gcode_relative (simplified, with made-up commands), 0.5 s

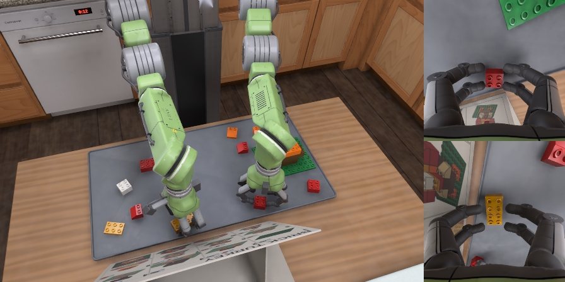R 647 -128 36, 0 0 -100, -93 -37 0, 35, tips 18 -25 131, 18 25 131, -18 25 130, -18 -25 130. L 623 90 17, 0 0 -100, 35 94 0, 28, tips 18 21 130, 18 -23 130, -18 -24 130, -18 23 130. Base. Camera 1042 -136 806, -63 13 -76, 20 98 0

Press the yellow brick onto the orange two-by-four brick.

T1 G91 G1 X0.0 Y0.0 Z0.0 A0.0 B0.0 C0.0 S34.7
T2 G91 G1 X0.1 Y0.1 Z0.4 A0.0 B0.0 C0.0 S19.8
T2 M100 (thumb) 0.0 0.9 -1.0
T2 M100 (index) 0.0 2.6 -2.0
T2 M100 (middle) 0.0 3.3 -1.9
T2 M100 (ring) 0.0 -3.5 -2.0
